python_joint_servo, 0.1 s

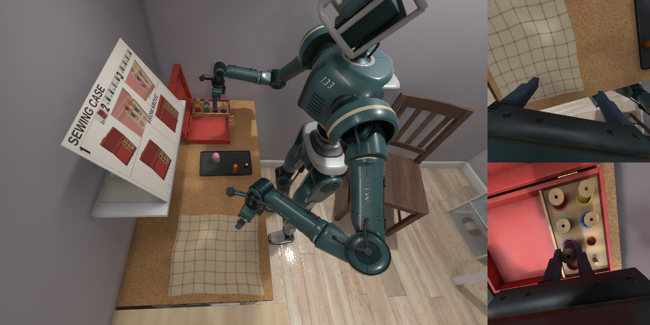R joints 18 30 -4 83 30 -91 1, 486 -393 87, 16 -1 -99, -1 -100 0, 25. L joints 41 76 -67 124 63 -67 20, 354 302 155, 15 -8 -98, -50 -87 0, 110. Torso joints 509. Base. Camera 431 633 949, -8 -57 -81, -100 5 7
right.servo_j([0.321, 0.526, -0.073, 1.454, 0.524, -1.589, 0.017])
right.gripper.move(0.025)
left.servo_j([0.717, 1.324, -1.165, 2.168, 1.098, -1.169, 0.352])
left.gripper.move(0.110)
torso.move(0.509)
base.move(0.000, 0.000, 0.000)

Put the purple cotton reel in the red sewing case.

right.servo_j([0.319, 0.524, -0.072, 1.452, 0.525, -1.586, 0.019])
right.gripper.move(0.000)
